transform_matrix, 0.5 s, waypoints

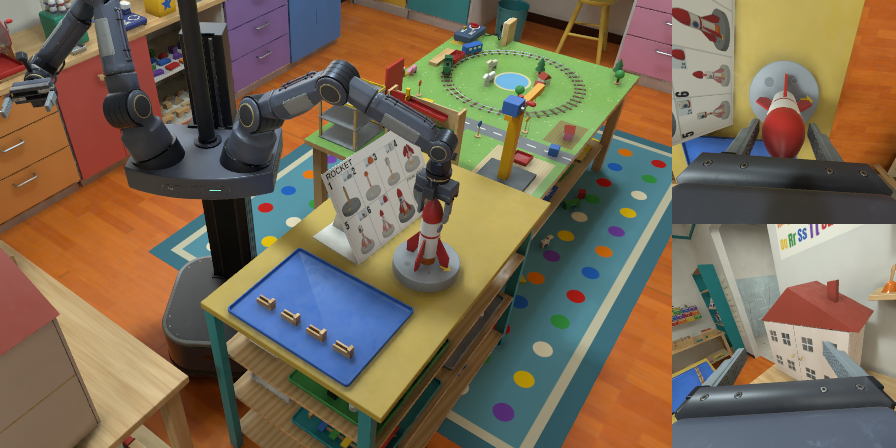R 185 -436 430, 98 18 -7, 18 -98 -10, 110. L 318 706 217, 0 0 -100, 57 82 0, 69. Base. Camera 1674 497 1328, -76 -3 -65, -5 100 0
right matrix: 0.087 0.175 0.981 0.185 -0.084 -0.980 0.182 -0.436 0.993 -0.099 -0.071 0.430; gripper: 0.110
left matrix: -0.824 0.566 -0.002 0.318 0.566 0.824 -0.003 0.706 0.000 -0.003 -1.000 0.217; gripper: 0.069
base: 0.000 0.000 0.000

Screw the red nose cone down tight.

left matrix: -0.837 0.548 -0.002 0.318 0.548 0.837 -0.004 0.705 -0.001 -0.005 -1.000 0.217; gripper: 0.047
